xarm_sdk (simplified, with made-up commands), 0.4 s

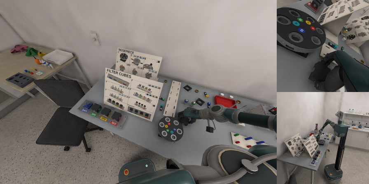R 305 -407 29, 0 -1 -100, 72 69 -1, 46, tips 15 15 125, 24 76 125, 7 76 125, -10 40 59, -21 40 53. Base. Head -14 51. Camera 126 -25 681, 61 -15 -78, -24 -97 0
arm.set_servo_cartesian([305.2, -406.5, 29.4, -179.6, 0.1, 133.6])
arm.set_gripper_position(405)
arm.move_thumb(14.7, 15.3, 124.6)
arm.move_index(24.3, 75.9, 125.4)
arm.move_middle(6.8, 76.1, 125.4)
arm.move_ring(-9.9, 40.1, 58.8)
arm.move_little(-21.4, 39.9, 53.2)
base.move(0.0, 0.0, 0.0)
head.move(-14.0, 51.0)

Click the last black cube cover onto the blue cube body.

arm.set_servo_cartesian([307.9, -385.8, 111.0, -179.7, 0.2, 134.1])
arm.set_gripper_position(273)
arm.move_thumb(18.0, 53.1, 113.3)
arm.move_index(22.2, 55.7, 120.5)
arm.move_middle(5.8, 56.5, 119.3)
arm.move_ring(-9.9, 40.9, 57.1)
arm.move_little(-21.3, 40.5, 52.3)
